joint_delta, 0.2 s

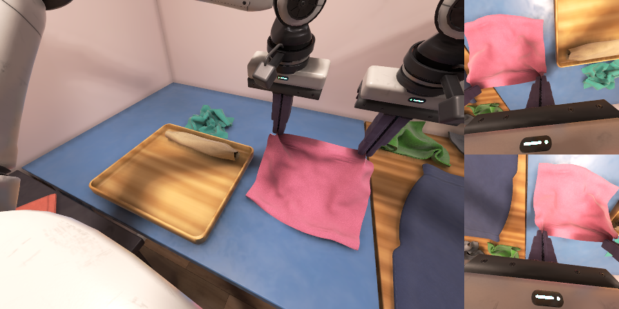R joints 114 16 -97 83 97 -84 59, 546 -31 142, 30 3 -95, -12 99 -1, 2. L joints 132 29 -120 96 110 -73 65, 524 151 141, 28 4 -96, -12 99 0, 2. Torso joints 202. Base. Head 32 42. Camera 141 44 398, 63 39 -67, 53 -85 0

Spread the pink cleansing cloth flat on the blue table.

R474491485478474530489501 L469491486477478529490501 B500500500 E501500
